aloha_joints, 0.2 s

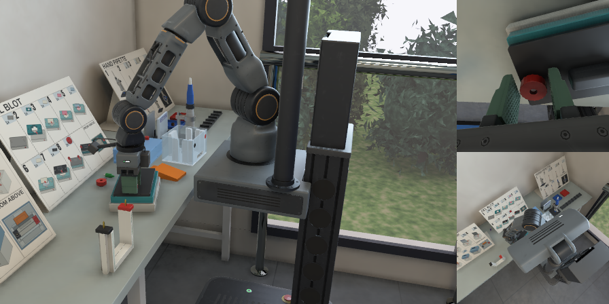R joints -47 25 122 -1 33 -149, 321 279 74, 1 0 -100, 28 -96 0, 38. Torso joints 489. Base. Camera -199 1250 605, 24 -90 -37, -96 -27 4
[-0.821, 0.431, 2.124, -0.013, 0.575, -2.597, 0.40, 0.489, 0.000, 0.000, 0.000]

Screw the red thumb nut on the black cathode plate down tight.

[-0.820, 0.430, 2.126, -0.007, 0.573, -2.874, 0.22, 0.489, 0.000, 0.000, 0.000]
